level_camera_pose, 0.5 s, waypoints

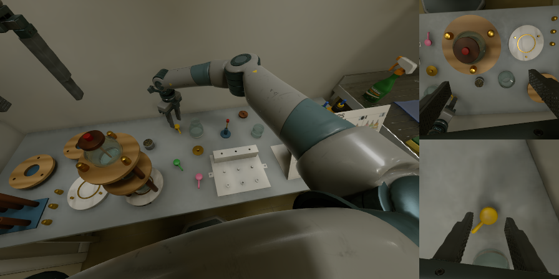R -188 623 550, 0 100 0, 45 0 89, 52. L -352 204 246, 0 100 0, -97 0 -26, 128. Base. Head -15 55. Camera 1484, 0 82 57, 100 0 0
R453656388500600500545500589052 L412551311500600500403500474128 B500500500 E500500

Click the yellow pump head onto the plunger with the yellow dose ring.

R453665387
